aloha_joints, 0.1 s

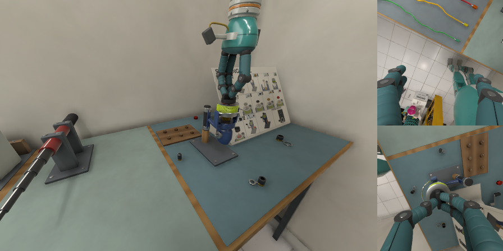R joints 65 105 -55 127 101 -82 71, 328 -383 212, 5 -3 -100, 87 -49 6, 2, tips 0 -12 144, 12 7 146, -12 8 146. L joints 58 98 -17 124 -62 108 -33, 289 342 340, 1 0 -100, 10 -100 0, 126, tips 0 75 145, 12 -74 147, -12 -74 147. Torso joints 487. Base. Head -46 26. Camera 172 -67 274, 63 -65 -43, -72 -70 0
[1.016, 1.711, -0.305, 2.170, -1.078, 1.888, -0.574, 1.00, 0.000, 0.075, 0.145, 0.012, -0.074, 0.147, -0.012, -0.074, 0.147, 1.142, 1.827, -0.965, 2.220, 1.757, -1.423, 1.237, 0.02, 0.000, -0.012, 0.144, 0.012, 0.007, 0.146, -0.012, 0.008, 0.146, 0.487, 0.000, 0.000, 0.000, -0.800, 0.449]

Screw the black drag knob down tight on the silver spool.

[1.010, 1.715, -0.304, 2.167, -1.079, 1.885, -0.582, 1.00, 0.000, 0.075, 0.145, 0.012, -0.074, 0.147, -0.012, -0.074, 0.147, 1.149, 1.792, -0.953, 2.213, 1.750, -1.462, 1.710, 0.00, 0.000, 0.018, 0.126, 0.012, -0.019, 0.132, -0.012, -0.017, 0.132, 0.487, 0.000, 0.000, 0.000, -0.800, 0.449]
